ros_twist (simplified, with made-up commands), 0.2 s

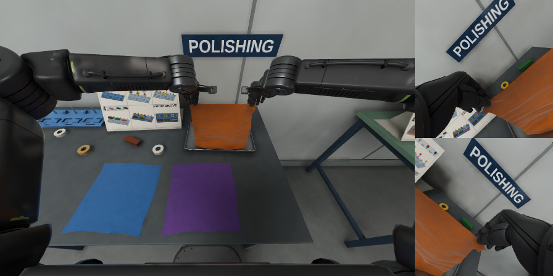R 580 -168 263, 17 0 -99, 98 -4 17, 0, tips 12 37 105, 21 41 105, 2 40 106, -10 38 102, -24 40 92. L 588 44 263, 17 0 -98, -98 4 -17, 0, tips 11 -36 106, 17 -45 106, 3 -41 106, -11 -38 102, -24 -40 91. Base. Head 0 48. Camera 133 -1 565, 67 0 -75, 0 -100 0

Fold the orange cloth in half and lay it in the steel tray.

right_twist: {linear: {x: 0.065, y: -0.003, z: -0.061}, angular: {x: 0.00, y: -0.11, z: 0.00}}
right_gripper: {position: 0.000}
right_thumb: {thumb_x: 0.000, thumb_y: 0.000, thumb_z: 0.000}
right_index: {index_x: 0.000, index_y: 0.000, index_z: 0.000}
right_middle: {middle_x: 0.000, middle_y: 0.000, middle_z: 0.000}
right_ring: {ring_x: 0.000, ring_y: 0.000, ring_z: 0.000}
right_little: {little_x: 0.000, little_y: 0.000, little_z: 0.000}
left_twist: {linear: {x: 0.066, y: -0.001, z: -0.061}, angular: {x: 0.00, y: -0.08, z: 0.01}}
left_gripper: {position: 0.000}
left_thumb: {thumb_x: 0.000, thumb_y: 0.000, thumb_z: 0.000}
left_index: {index_x: 0.000, index_y: 0.000, index_z: 0.000}
left_middle: {middle_x: 0.000, middle_y: 0.000, middle_z: 0.000}
left_ring: {ring_x: 0.000, ring_y: 0.000, ring_z: 0.000}
left_little: {little_x: 0.000, little_y: 0.000, little_z: 0.000}
cmd_vel: {linear: {x: 0.000, y: 0.000}, angular: {z: 0.00}}
head: {pan: 0.00, tilt: 0.00}
